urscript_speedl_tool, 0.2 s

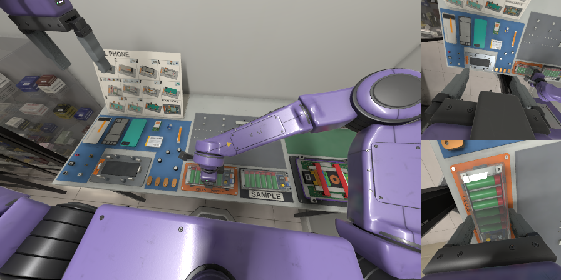R -1 537 175, 0 100 4, 9 -4 99, 75. L -300 184 327, 0 100 0, 99 0 -12, 94. Base. Head 7 58. Camera 1382, 0 85 53, 100 0 0

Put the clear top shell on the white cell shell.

speedl(in_tool([-0.005, -0.005, 0.011, 0.10, -0.01, 0.02]), a=5) # right
rq_move(67) # right
speedl(in_tool([0.000, 0.000, 0.000, 0.00, 0.00, 0.00]), a=5) # left
rq_move(0) # left
set_base([0.000, 0.000, 0.00])
set_head([0.00, 0.00])
